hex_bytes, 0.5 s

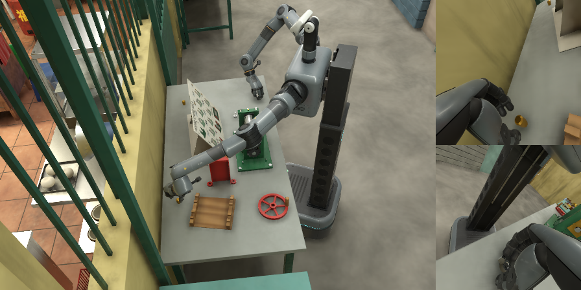R 106 1530 1834, -1 100 1, 45 1 -89, 34, tips 17 22 124, 26 72 125, 6 72 125, -13 41 66. L -330 1488 1069, -1 100 0, 72 1 -69, 34, tips 17 -21 123, 26 -72 125, 6 -72 125, -13 -40 66. Base. Camera 1547, -7 73 68, 100 9 0

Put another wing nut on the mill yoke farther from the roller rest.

800800800800800800D888008658007EE77E801800793801800800800800800800800800800A4D800800800800800800800800800800800800800800800
